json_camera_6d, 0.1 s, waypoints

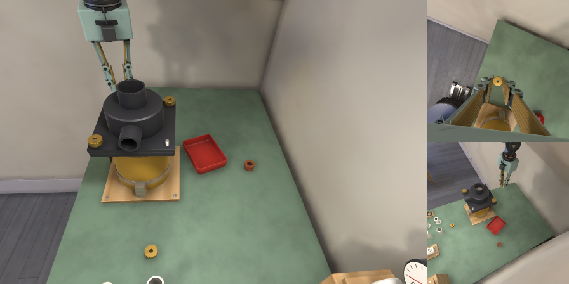R -298 -181 782, -8 70 71, 94 -18 28, 26. Camera 581, 9 -71 -70
{"arm": {"position": [-0.298, -0.181, 0.782], "rotation": [-0.323, -0.691, 0.647, 0.943, -0.176, 0.283], "gripper": 0.026}}

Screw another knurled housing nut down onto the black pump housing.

{"arm": {"position": [-0.277, -0.184, 0.675], "rotation": [-0.836, -0.424, 0.349, 0.544, -0.553, 0.631], "gripper": 0.000}}
